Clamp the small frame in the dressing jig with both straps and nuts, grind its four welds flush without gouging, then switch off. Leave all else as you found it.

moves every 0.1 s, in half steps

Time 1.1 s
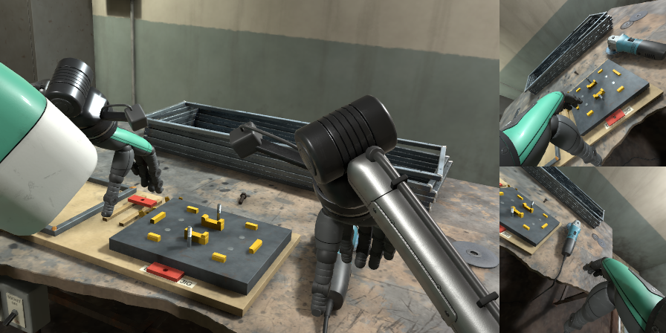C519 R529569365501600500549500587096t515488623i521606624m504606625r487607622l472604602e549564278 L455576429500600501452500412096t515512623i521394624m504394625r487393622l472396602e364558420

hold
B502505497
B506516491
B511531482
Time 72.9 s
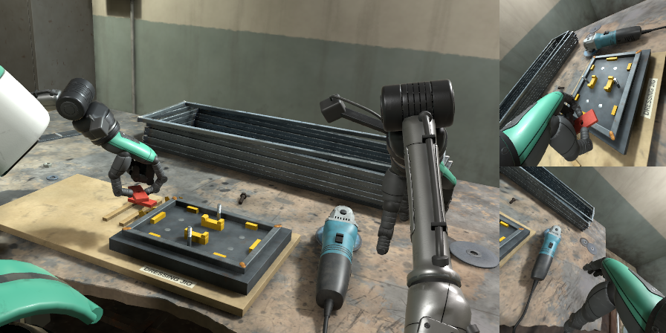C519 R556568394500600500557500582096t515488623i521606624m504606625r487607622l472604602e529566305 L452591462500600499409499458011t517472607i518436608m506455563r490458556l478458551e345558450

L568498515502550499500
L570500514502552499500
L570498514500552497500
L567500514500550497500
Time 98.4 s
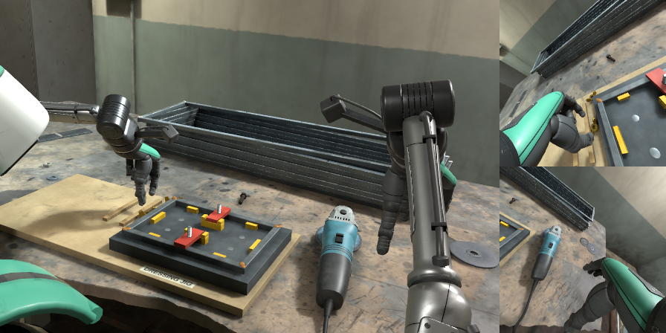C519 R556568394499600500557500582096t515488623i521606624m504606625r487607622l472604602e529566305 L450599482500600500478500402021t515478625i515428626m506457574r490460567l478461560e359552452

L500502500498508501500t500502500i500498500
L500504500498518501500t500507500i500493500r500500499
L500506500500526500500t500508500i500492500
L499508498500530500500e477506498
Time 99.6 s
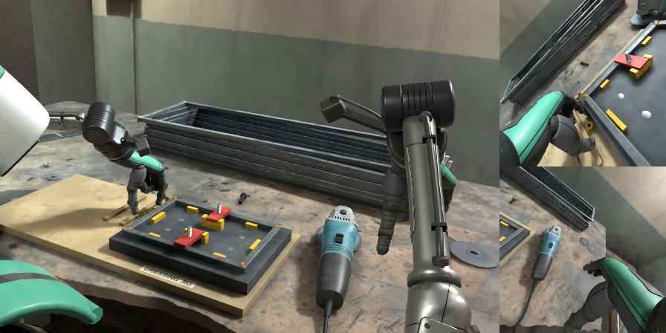C519 R556568394499600500557500582096t515488623i521606624m504606625r487607622l472604602e529566305 L450605482499600500440499420033t515486625i515420626m506456574r490460566l478461560e351557451

L499516498
hold
hold
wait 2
Lt500495500i500503500
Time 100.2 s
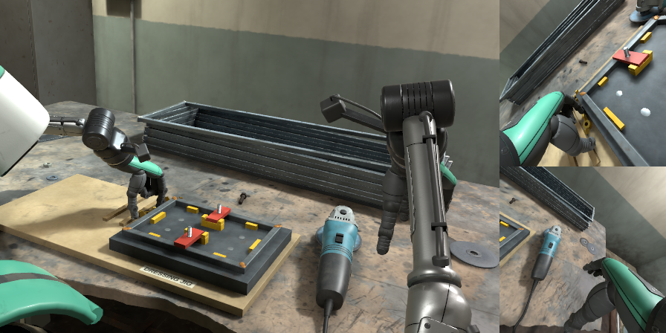C519 R556568394499600500557500582096t515488623i521606624m504606625r487607622l472604602e529566305 L450607482499600500440499420033t515486625i515420626m506456574r490460566l478461560e350557452

Lt500493500i500505500
hold
Lt500495500i500505500
Lt500495500i500506500
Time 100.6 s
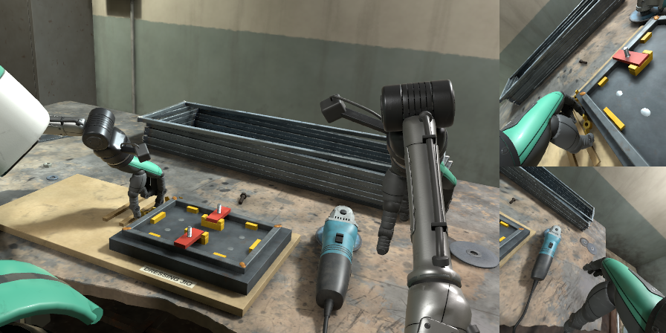C519 R556568394499600500557500582096t515488623i521606624m504606625r487607622l472604602e529566305 L450607482499600500440499420023t515479625i516426626m506457574r490460566l478461560e350557452

Lt500495500i500506500
Lt500495500i500506500
Lt500495500i500506500
Lt500494500i500506500
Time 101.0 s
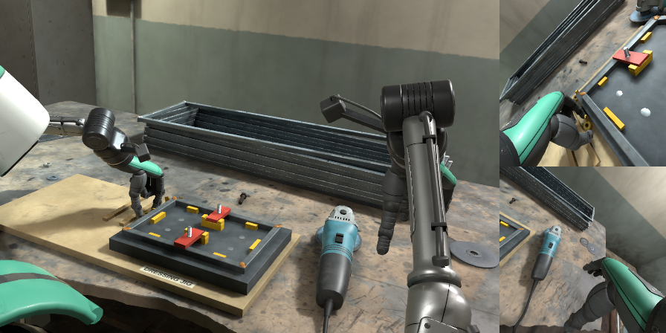C519 R556568394499600500557500582096t515488623i521606624m504606625r487607622l472604602e529566305 L450607482499600500440499420013t516473625i516433626m506457574r490460566l478461560e350557452

Lt500494500i500507500
Lt499495500i500507500
Lt499494499i500507499
Lt500494499i501507499
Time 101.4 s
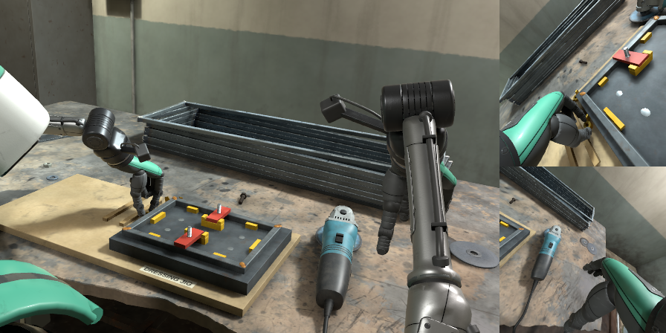C519 R556568394499600500557500582096t515488623i521606624m504606625r487607622l472604602e529566305 L450607482499600500440499420004t515467625i516440626m506456574r490460566l478461560e350557452

Lt500496499
Lt501492497i501508497m500500498r500500498l501500498
Li501508497m500500497l501500497
Lt500491498i501509498m500500497r500500497
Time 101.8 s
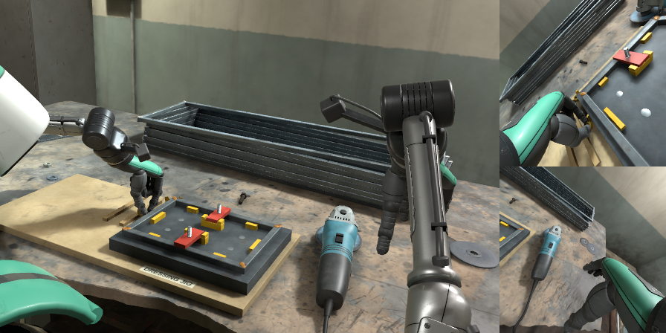C519 R556568394499600500557500582096t515488623i521606624m504606625r487607622l472604602e529566305 L450607482499600500440499420000t517462623i516444625m506456572r490460564l479461558e350557452

Li501508498m500500497r500500497l500500498
Lt499494498i501508497m500500497l500500498
Lt499493498i501508497m500500497r500499498l500499498
Lt499492497i501509496m500500497r500499498l500499498
L500498500t499491497i502510496m500500497r500499498l500499498
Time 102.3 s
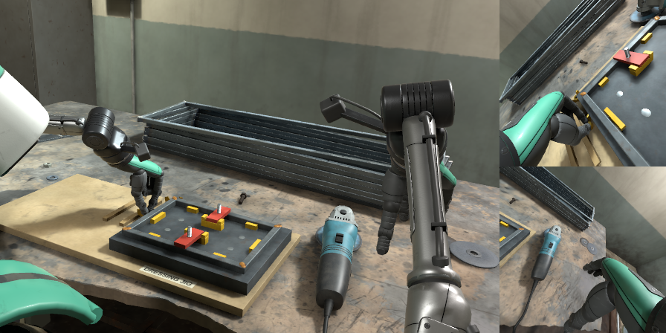C519 R556568394499600500557500582096t515488623i521606624m504606625r487607622l472604602e529566305 L450607482499600500440499420000t517461623i516446625m506456568r490459561l479460555e350557452

L500494500t499490496i502511495m500500497r500499498l500499498
L500486500t499489496i502513495r500499498l500499498
L502476499t500489496i502512495m500499498r500499498l500499498
L502466499t500494498i501506498m500499498r499499498l500499498
